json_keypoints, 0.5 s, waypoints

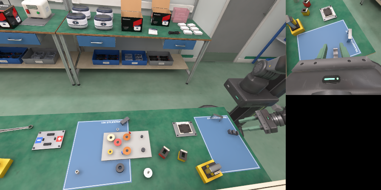R 416 357 103, 72 -18 -67, -26 -97 -1, 41. Base. Camera 1051 646 687, -15 -66 -74, -99 11 10
{"arm": {"points": [330.1, 378.8, 184.1, 423.7, 386.1, 103.5, 408.2, 327.3, 103.0]}, "base": [0.0, 0.0, 0.000]}

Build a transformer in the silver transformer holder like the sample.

{"arm": {"points": [316.0, 382.1, 132.9, 409.7, 385.7, 52.1, 392.2, 327.5, 52.0]}}
